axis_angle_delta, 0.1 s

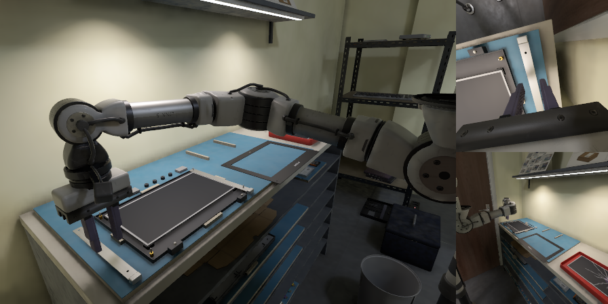R 742 312 61, -2 0 -100, 11 99 0, 30. Base. Camera 345 513 376, 49 -79 -36, -85 -52 -2

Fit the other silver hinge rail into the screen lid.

position: 0.0 -0.1 -0.4
base: 0.0 0.0 0.0
